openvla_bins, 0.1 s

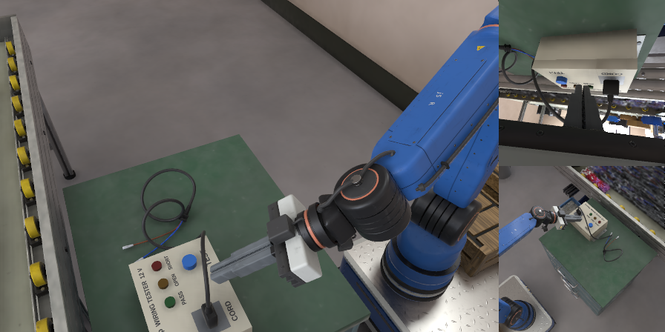R -49 177 672, -82 46 35, 10 70 -71, 2. Camera 1453, 0 -72 -69

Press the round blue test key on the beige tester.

121 124 133 128 136 138 0
